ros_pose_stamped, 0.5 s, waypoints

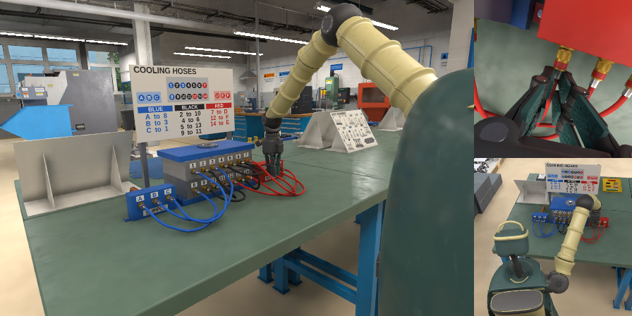R 742 -619 62, -2 0 -100, -24 -97 0, 9. Base. Camera 133 458 391, 59 -78 -21, -80 -59 -3
pose: {position: {x: 0.7421, y: -0.6190, z: 0.0622}, orientation: {x: -0.993, y: 0.120, z: 0.010, w: 0.000}}
gripper: {position: 0.0093}
base: {forward: 0.0000, left: 0.0000, turn_left: 0.000}

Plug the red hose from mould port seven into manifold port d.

pose: {position: {x: 0.7443, y: -0.6191, z: 0.0616}, orientation: {x: -0.993, y: 0.120, z: 0.004, w: -0.001}}
gripper: {position: 0.0000}
base: {forward: 0.0001, left: 0.0000, turn_left: 0.001}
